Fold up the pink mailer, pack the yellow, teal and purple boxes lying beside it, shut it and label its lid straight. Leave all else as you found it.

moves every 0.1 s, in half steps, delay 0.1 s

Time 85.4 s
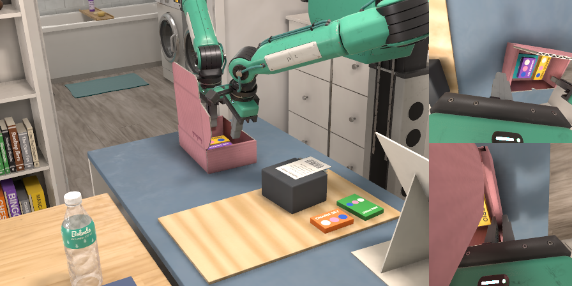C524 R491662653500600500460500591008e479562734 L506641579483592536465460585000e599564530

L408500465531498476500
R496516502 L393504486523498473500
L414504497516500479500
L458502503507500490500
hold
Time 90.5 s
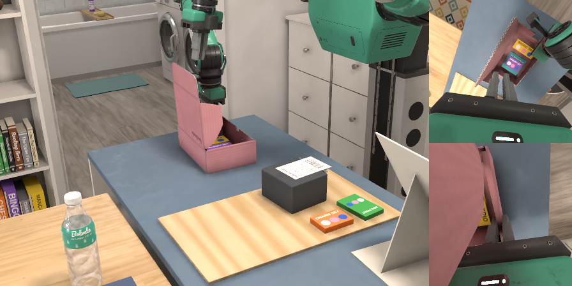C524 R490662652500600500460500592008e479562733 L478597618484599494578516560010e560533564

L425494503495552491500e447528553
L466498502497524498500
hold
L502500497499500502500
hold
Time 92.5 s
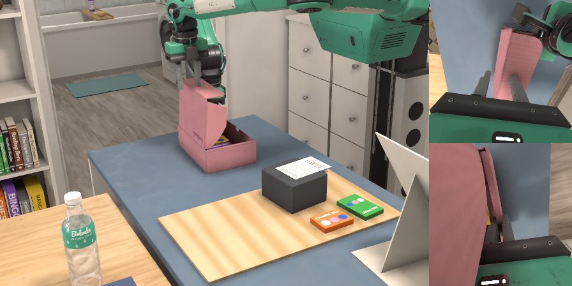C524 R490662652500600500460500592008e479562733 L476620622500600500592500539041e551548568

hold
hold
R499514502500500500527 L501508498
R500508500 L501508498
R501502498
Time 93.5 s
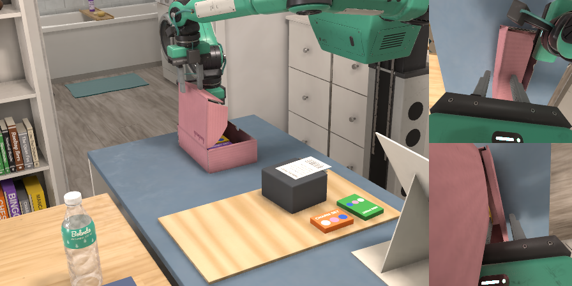C524 R490662652500600499460501592035e479561734 L477622622500600500592500539042e552548568

R503428515471502495506 L504506498
R485436536455500483500e511500647 L515510504
R457464553446498471505e525538671 L525516510497500500503
R428490548447498467500e532566648 L529520512e505504494
R409504526454496467503 L529522512500500500500e502504494
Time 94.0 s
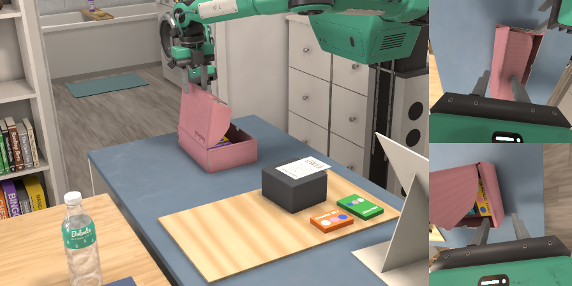C524 R480650662519589458465546582049e484566769 L482624625500600499592500539045e553549567

R396516491471494472500 L525522510
R398528459486492479504 L530528508500500500503
R399530437495490484500 L528528506
R410530433497490485500 L528528506499500502500
R449528418499492489500 L525528507498500506500
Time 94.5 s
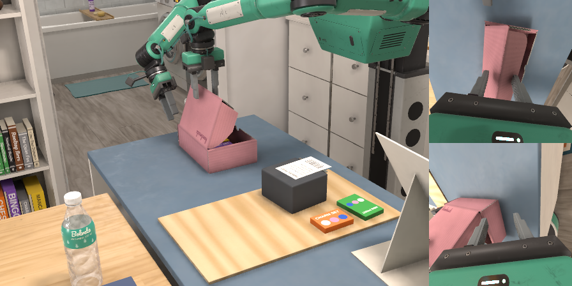C524 R455656653536579450469560573053e482582756 L488629627500600499592500539048e554550565

R495526405499496494500e493532384 L524526508495500509503
R536524397e497518399 L524528508496500512500
R557520403 L524530508495500514500
R558514424 L522530507492500514500e499498502
R551512451500500500500 L519530505492502514500e498498503
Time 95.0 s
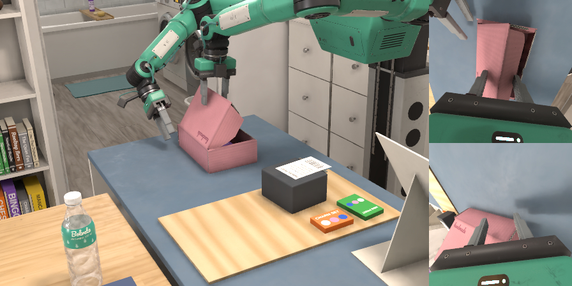C524 R462663628540578451469562572053e481587734 L494636630488599494591514539052e555549564

R542508474 L516532505491500518500e496500505
R537506488 L513536503489500521500
R524502495 L512536501489500521503
L510534503490500520500
L509534505493500515500
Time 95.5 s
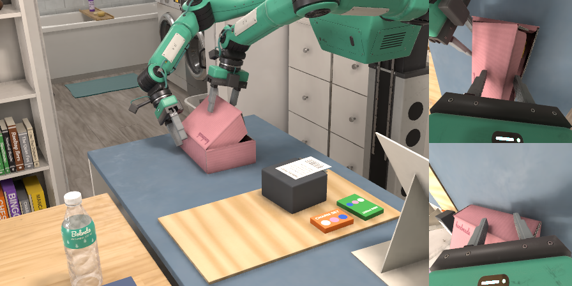C524 R468664625540577451469562572053e481588733 L497644631472595487587531537055e554549565

L512534504
L512532504503502492497
L512528504509500479500
L508518503508500483500
hold
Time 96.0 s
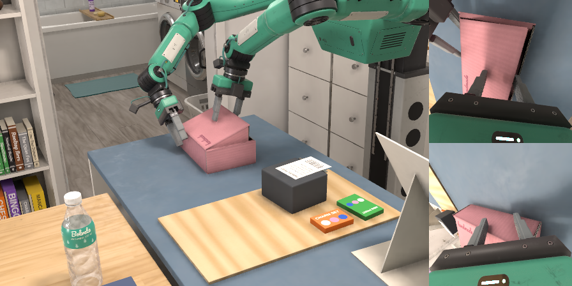C524 R468664625540577451469562572053e481588733 L500650632476597490589526538054e553554565

hold
hold
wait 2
L502498501500500500500
hold
hold
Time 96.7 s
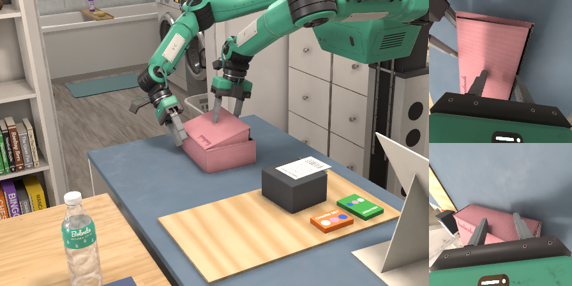C524 R468664625540577451469562572053e481588733 L500651632477597490589526538054e553554565

hold
L503498500
hold
hold
hold
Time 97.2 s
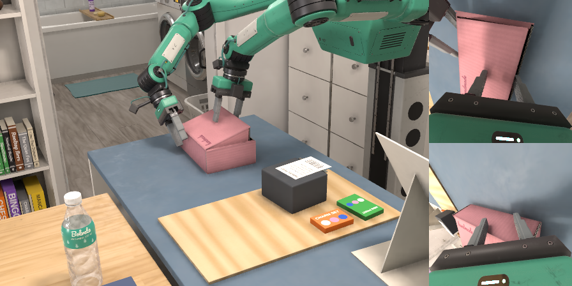C524 R468664625540577451469562572053e481588733 L500650632477597490589525538054e553554565

L503504500505500486503
L503506502511500476506
L503508502515498471500
L506510502515498471508
L506512502512500471500
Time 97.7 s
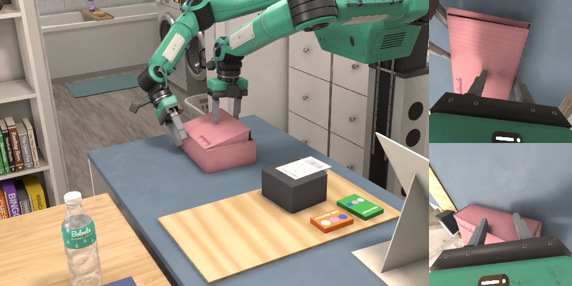C524 R468664625540577451469562572053e481588733 L500651632495600498592506540056e553558564

L506514502511500473500
L504516501508500483500
L504520501
L504516501501500498500e495508506
Le496502505
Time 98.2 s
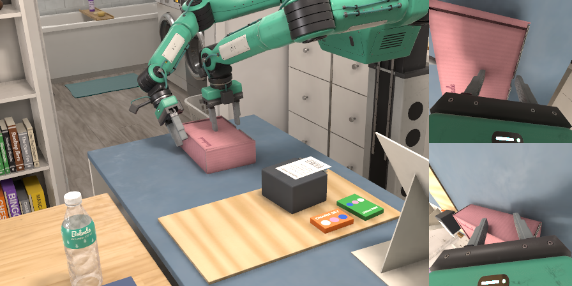C524 R468664625540577451469562572053e481588733 L501655632507600503592492539063e552563565

hold
hold
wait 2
R503494500 L503500500
R503482500e502486494 L503488500e498492503
R502464501e502468494 L503470500e498474503
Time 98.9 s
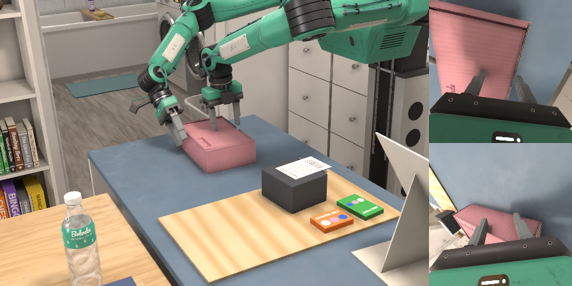C524 R468664625540577451469562572053e481587733 L501655632507600503592492539062e552562565

R502448501e502456494 L504450501e499458502
R504444501e501454496 L504444501e500454500
R504442501e499454494 L503442500e500454500
R502450501e499456494 L502448501e499458502
R500462500e502466491 L502462501e498466503
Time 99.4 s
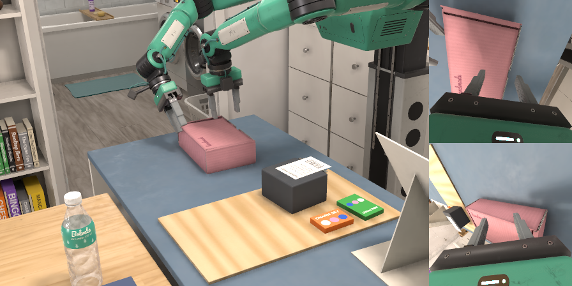C524 R468650625540577451469562572053e481573733 L501642632508600503592492539062e552549565

R503478500e503480490 L503480500e496478505
R503492500 L503494500
hold
hold
hold
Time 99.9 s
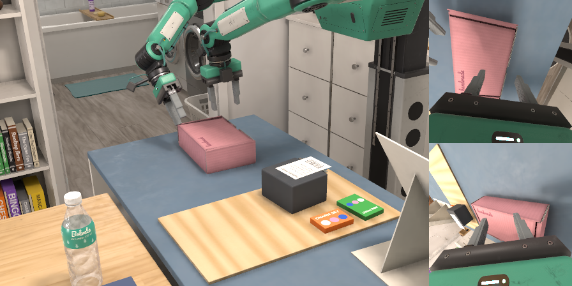C524 R468647625540577451470562572053e481571733 L501638632508600503592491539062e552546565

R492470547511502511500 L536486462497496508500
R481446594524504521500 L569478424492494514500
R475430614528504526500 L585472406491494518500e585454416
R477430616529504525500e498402569 L585472406491494518500
R472432615529504525500e506406565 L582476407489494517500
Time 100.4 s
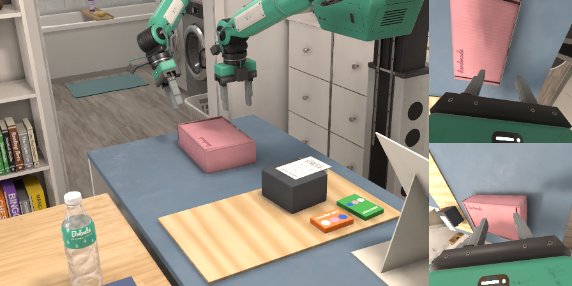C524 R464636643527589463464545581053e480552748 L514634617497600498590503543062e568537549

R468432617529504525500e511414561 L582480407489494517496
R471434616529504525500e516424561 L582484407489494517500
R474434609527504524500e520432553 L582486407489494517493e623502436
R486458570519502515500 L584494408491494515500e642536437
L583498405491494515493e660550444
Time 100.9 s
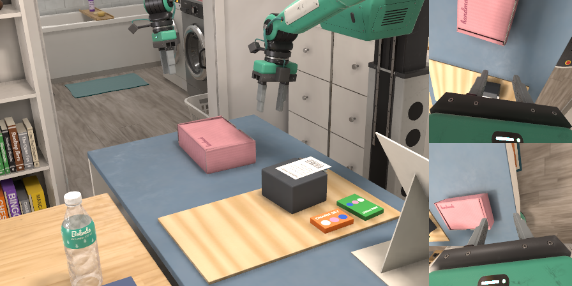C524 R457620672506599485460517590053e484533764 L534630592481598489586522547051e600536530

L584502403489494517500e673562459
L583504405489494517492e673552479
L580510410489494517500e669548496
L570518415489494517500e654542510
R502498504 L540542438493496510500
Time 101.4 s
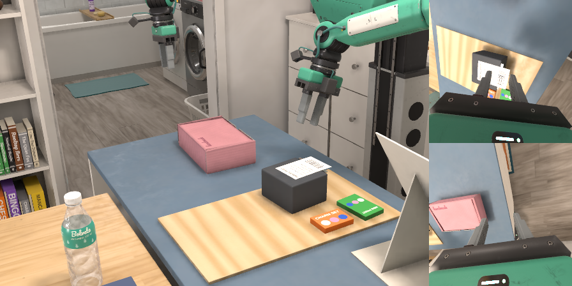C524 R457619673506599487460514591053e484533764 L555631566467592480578539549036e646549525

L509562462
L492548484
L495518496
hold
hold
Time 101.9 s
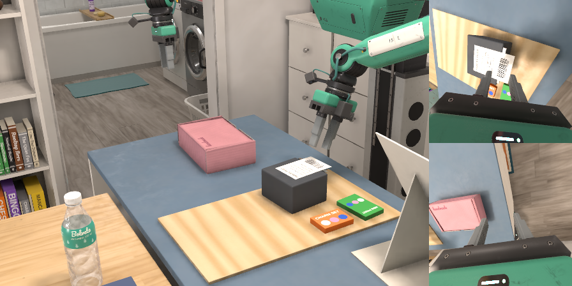C524 R456620673506599487460514591053e484533764 L556641559465591478577542549036e647552525

hold
hold
hold
L502498501
L503496502
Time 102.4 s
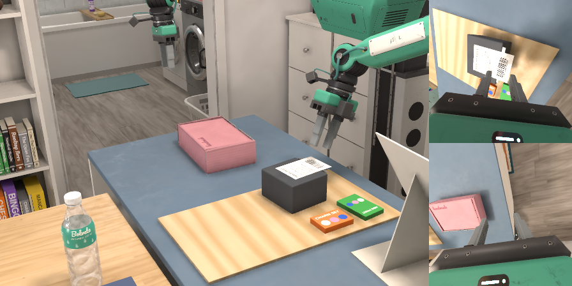C524 R457619673506599487460514591053e484533764 L557641559465591478577542549036e647552525

L503496502499500502500
hold
hold
L499520502
L498540503
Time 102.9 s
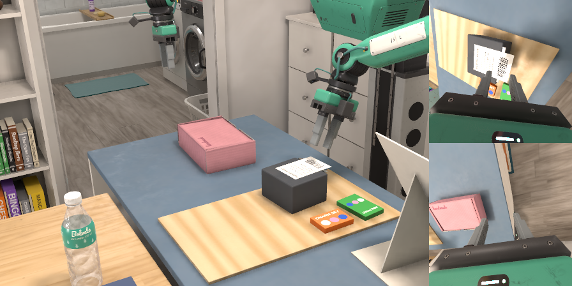C524 R457619673505599487460514591053e484533764 L557642559464591477576542549036e647552525

L496550502
L498544503
L500526503498502499500
L499508502
L494500495500500500500e497508500
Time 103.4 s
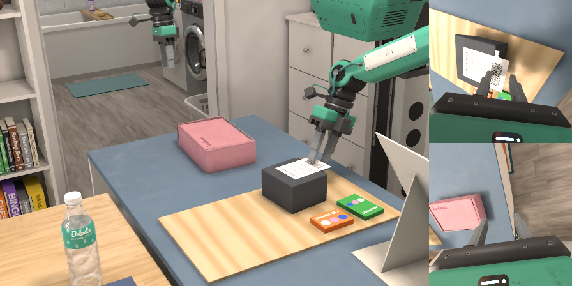C524 R457619673506599487460514591053e484533764 L556652559465591477577542548036e641555524

L485496491e497510500
L487490490
L489486494500500500497
L491480495
L489478494
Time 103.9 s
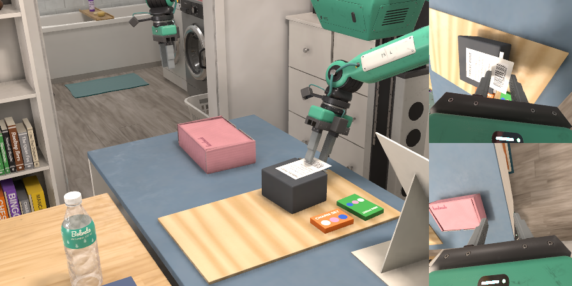C524 R457619673505599487460514591053e484533764 L553650557465591478577542549033e642556524

L494482495499500502494
L494484495499500502484
L490492493
L488500493500500500483
L496504499
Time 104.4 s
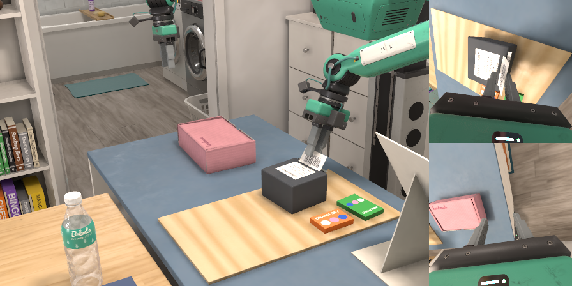C524 R457619673505599487460514591053e484533763 L551646556465591477577542548000e641555524

L505508504
L511506506
hold
hold
L508502506
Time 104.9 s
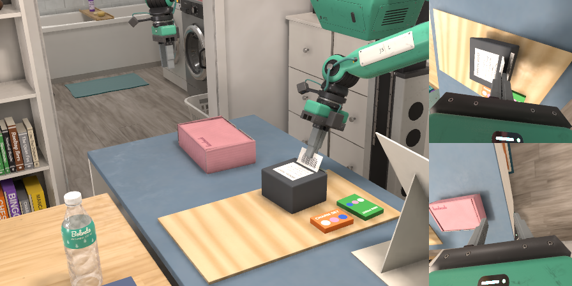C524 R457619673506599487460514591053e484533764 L551647556463590476576544548000e642555524

L505488504
L503470502
L498454499
L494446498
L489442494
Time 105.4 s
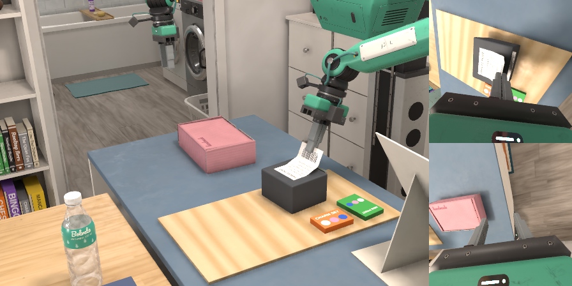C524 R457619673505599487460514591053e484533764 L550640555464590477577543548000e644553525

Re498504496 L486438492e503478500
L485436491e501478498
L488440493e502484501
L494462498e499490502
hold
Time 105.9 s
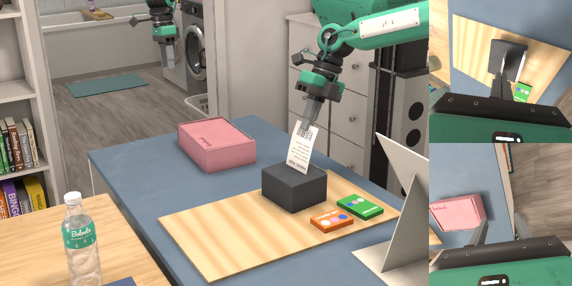C524 R457619673506599487460514591053e484533764 L547624553465591477577542548000e646548525

hold
hold
L502498501
L494496508
L465494539501502498500
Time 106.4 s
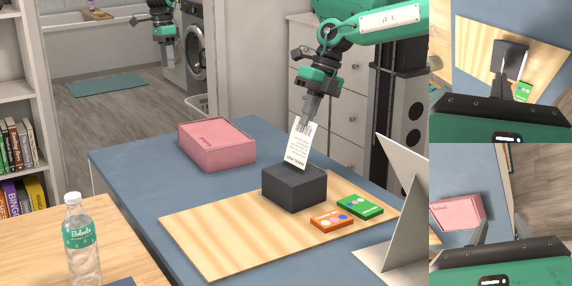C524 R457619673506599487460514591053e484533764 L547624553465591477577542548000e645548525

L435492571504506495500
L418488591502506494500e356484497
L415488594502506494500e351486509
L416488592504506495500e359490520
L419490592504506495500e364494529
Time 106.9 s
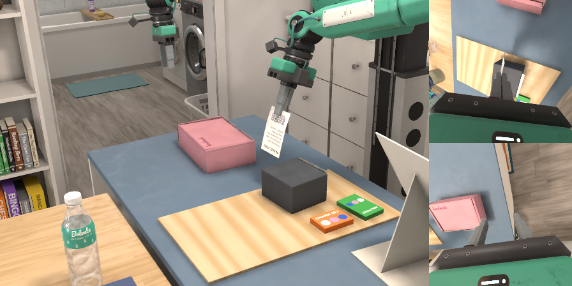C524 R457620673506599487460514591053e484533764 L529622573468593481581538546000e611545526

L419492592504506495500e367494539
L422496589504504495500e377502545
L429500579502504497500e393504547
L438502571502504497500e409504546
L442504566502504497500
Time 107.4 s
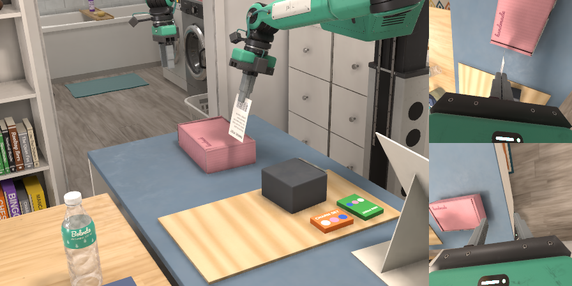C524 R457619673506599487460514591053e484533764 L507622598472595485584532543000e581545538

L444508563502504497500
L444508563502506497500
L443508565
L443510565502504497500e433514557
L443508565502504497500e438512558
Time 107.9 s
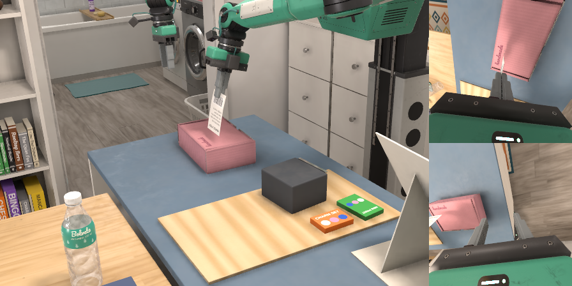C524 R457619673506599487460514591053e484533764 L493624614474596487587529540000e563548552

L443506565502504497500e438510564
L448508561502504497500
L468504536
L491500511
hold
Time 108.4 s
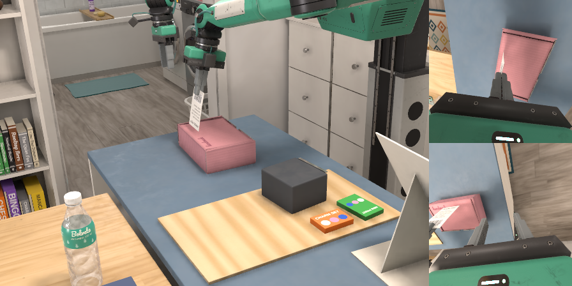C524 R457619673506599487460514591053e484533764 L481626627477597489589525538000e552550564

hold
L503498500
hold
R502498501 L503500500
hold
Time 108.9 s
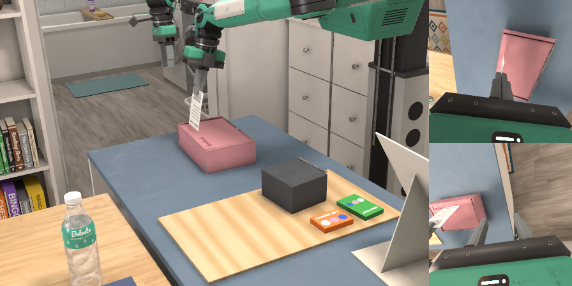C524 R457619673506599487460514591053e484533764 L481626627477597489589525538000e553550564

hold
hold
L503514500
L502530501
L510536507
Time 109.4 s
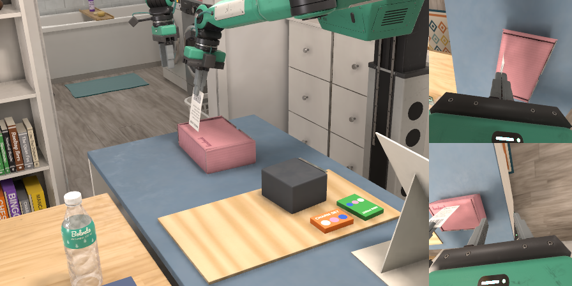C524 R457619673506599487460514591053e484533764 L481629627477597489589525538000e552552564

L520530510
L536530515
L542528517502498501500
L542534517e502518501
L536540515e499520504
